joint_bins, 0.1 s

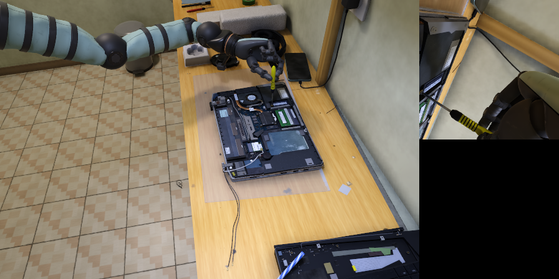R joints -24 47 47 66 -10 -89, 710 0 119, 19 -97 -17, 98 20 -2, 4, tips 15 36 124, 21 55 125, 5 55 125, -12 43 56, -28 40 51. Torso joints 223. Base. Camera 495 -667 610, 2 69 -73, 99 -12 -8

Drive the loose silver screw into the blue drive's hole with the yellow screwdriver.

128 128 129 128 128 128 0 128 128 128 128 128 128 128 128 128 128 128 128 128 128 128 128 128 128 128
